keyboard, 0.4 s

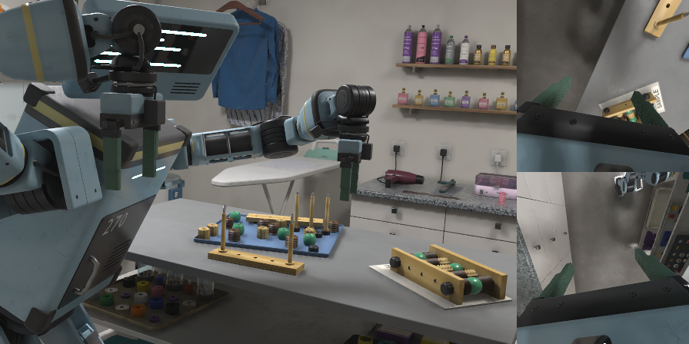R -181 145 850, 0 100 0, 24 0 97, 110. L 219 240 1307, 0 100 -3, 30 3 95, 110. Base. Camera 1338, 1 15 99, 100 -4 0

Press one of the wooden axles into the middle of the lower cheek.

L> d74 f9 w146 e2 l1
